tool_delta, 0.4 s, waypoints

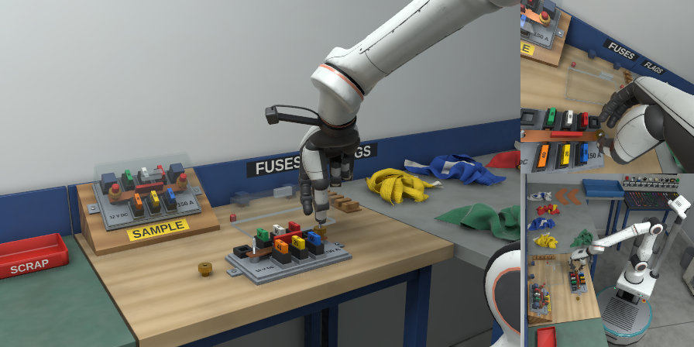R 102 327 945, 0 100 0, -4 0 100, 26, tips 16 43 176, 34 90 177, 10 90 177, -14 59 82, -32 59 74. Base. Camera 415, 0 26 97, 100 2 0

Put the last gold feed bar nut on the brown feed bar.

R577467475502498452507t504496501i499503501m500504500r500498509l502496511 B500500500
